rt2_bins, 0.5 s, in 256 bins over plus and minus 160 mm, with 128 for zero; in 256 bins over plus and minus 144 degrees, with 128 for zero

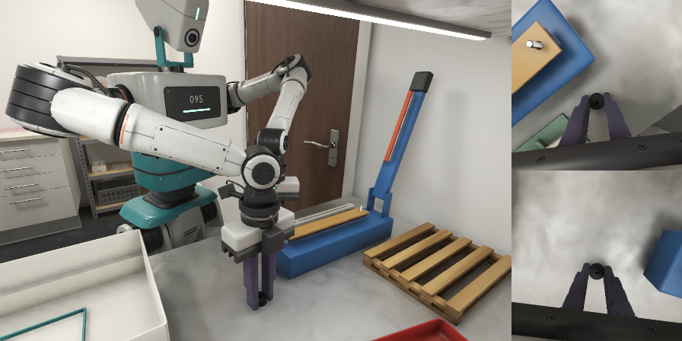R 526 -198 17, 0 0 -100, 24 97 0, 25. L 431 -19 16, 0 0 -100, -81 -59 0, 25. Base. Camera 759 -511 398, -58 75 -31, 79 61 -1

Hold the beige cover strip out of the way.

0 128 128 130 128 128 128 179 128 128 130 128 128 128 178 128 128 128
